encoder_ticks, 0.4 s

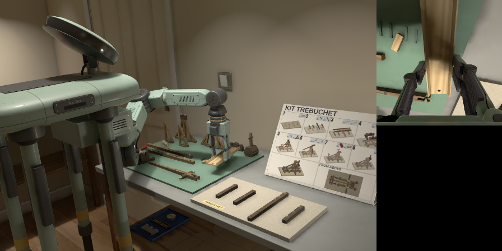R joints -44 106 79 117 70 92 -87, 621 -123 894, 0 0 -100, 21 -98 0, 49. Torso joints 588. Base. Camera -460 -1110 1454, 65 71 -28, 71 -69 -8
1544,3260,2946,3381,2846,3097,1058,49,588,0,0,2048

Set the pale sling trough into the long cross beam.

1611,3259,2935,3390,2841,3102,1132,38,588,0,0,2048
